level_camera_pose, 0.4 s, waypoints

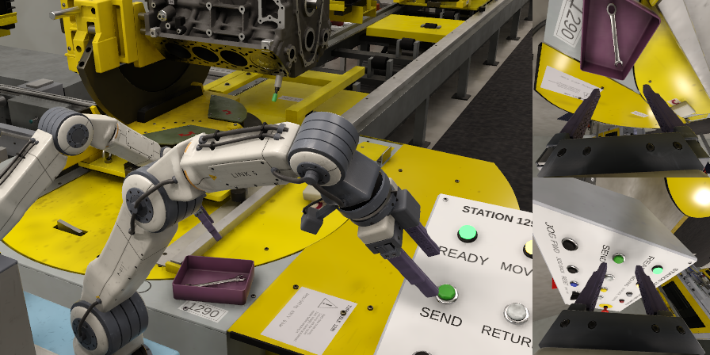R 207 462 705, 60 77 20, 20 -39 90, 52. L -152 854 1505, 47 87 15, -31 1 95, 80. Camera 1032, 0 42 91, 100 1 0
R552616426560577520520461590052 L462714626547587515469501595080

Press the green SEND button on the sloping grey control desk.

R532607433560578520520461590080
